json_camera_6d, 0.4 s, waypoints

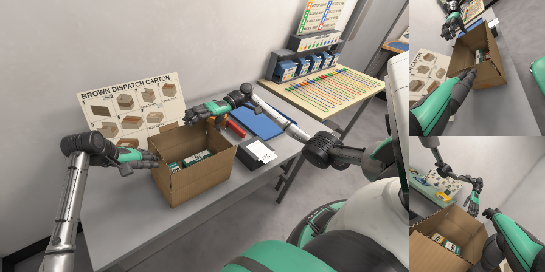R -6 -16 764, -53 80 29, -64 -15 -75, 96, tips 15 -37 105, 21 129 107, 4 130 108, -12 131 104, -31 125 83. L -213 132 621, -14 80 59, -51 45 -73, 29, tips 55 -104 74, 26 -143 97, 4 -153 103, -17 -145 97, -39 -123 85. Base. Camera 692, 7 -74 -66
{"right": {"position": [-0.006, -0.016, 0.764], "rotation": [0.554, 0.582, -0.595, -0.644, -0.154, -0.749], "gripper": 0.096, "thumb": [0.015, -0.037, 0.105], "index": [0.021, 0.129, 0.107], "middle": [0.004, 0.130, 0.108], "ring": [-0.012, 0.131, 0.104], "little": [-0.031, 0.125, 0.083]}, "left": {"position": [-0.213, 0.132, 0.621], "rotation": [0.849, 0.400, -0.346, -0.511, 0.450, -0.733], "gripper": 0.029, "thumb": [0.055, -0.104, 0.074], "index": [0.026, -0.143, 0.097], "middle": [0.004, -0.153, 0.103], "ring": [-0.017, -0.145, 0.097], "little": [-0.039, -0.123, 0.085]}, "base": [0.000, 0.000, 0.000]}

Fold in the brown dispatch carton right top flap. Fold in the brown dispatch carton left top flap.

{"right": {"position": [-0.033, 0.000, 0.755], "rotation": [0.547, 0.579, -0.605, -0.650, -0.161, -0.743], "gripper": 0.096, "thumb": [0.015, -0.036, 0.106], "index": [0.021, 0.130, 0.107], "middle": [0.004, 0.130, 0.109], "ring": [-0.012, 0.131, 0.104], "little": [-0.030, 0.125, 0.083]}, "left": {"position": [-0.182, 0.129, 0.649], "rotation": [0.851, 0.398, -0.342, -0.507, 0.450, -0.735], "gripper": 0.030, "thumb": [0.055, -0.103, 0.075], "index": [0.027, -0.143, 0.097], "middle": [0.005, -0.153, 0.102], "ring": [-0.017, -0.145, 0.097], "little": [-0.039, -0.122, 0.085]}, "base": [0.000, 0.000, 0.000]}
